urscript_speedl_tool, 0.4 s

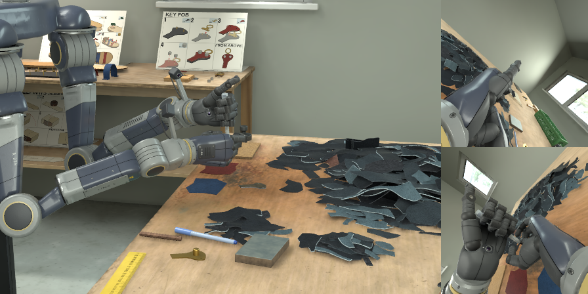R 22 407 1665, 33 0 94, 94 0 -33, 14, tips 17 26 106, 17 67 108, 7 44 74, -10 40 66, -22 39 59. L 6 323 1576, 9 -8 -99, -97 21 -10, 0, tips 67 -94 80, 23 -48 60, 5 -45 53, -12 -42 47, -29 -45 52. Base. Camera 532, 0 25 97, 100 0 0

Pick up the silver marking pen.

speedl(in_tool([0.001, -0.001, -0.056, 0.00, 0.00, 0.00]), a=5) # right
rq_move(216) # right
set_thumb([0.000, 0.000, 0.000]) # right
set_index([0.000, 0.000, 0.000]) # right
set_middle([0.000, 0.000, 0.000]) # right
set_ring([0.000, 0.000, 0.000]) # right
set_little([0.000, 0.000, 0.000]) # right
speedl(in_tool([0.000, 0.000, -0.001, 0.00, 0.00, 0.00]), a=5) # left
rq_move(255) # left
set_thumb([0.000, 0.000, 0.000]) # left
set_index([0.000, 0.000, 0.000]) # left
set_middle([0.000, 0.000, 0.000]) # left
set_ring([0.000, 0.000, 0.000]) # left
set_little([0.000, 0.000, 0.000]) # left
set_base([0.000, 0.000, 0.000])
